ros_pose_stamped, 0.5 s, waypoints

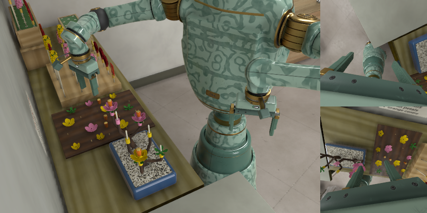R 465 -330 296, 0 1 -100, -5 -100 -1, 60. L 294 222 261, 0 0 -100, 41 -91 0, 110. Base. Camera 1011 473 949, -59 -51 -63, -62 79 -6
right_pose: {position: {x: 0.4649, y: -0.3300, z: 0.2965}, orientation: {x: -1.000, y: 0.026, z: 0.002, w: 0.004}}
right_gripper: {position: 0.0605}
left_pose: {position: {x: 0.2941, y: 0.2218, z: 0.2609}, orientation: {x: -0.978, y: -0.210, z: 0.001, w: 0.002}}
left_gripper: {position: 0.1100}
base: {forward: 0.0000, left: 0.0000, turn_left: 0.000}

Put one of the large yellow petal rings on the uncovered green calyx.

right_pose: {position: {x: 0.4659, y: -0.4883, z: 0.1829}, orientation: {x: -0.996, y: 0.086, z: 0.001, w: 0.002}}
left_pose: {position: {x: 0.2939, y: 0.2217, z: 0.2610}, orientation: {x: -0.978, y: -0.210, z: 0.001, w: 0.002}}
base: {forward: 0.0003, left: 0.0001, turn_left: 0.000}
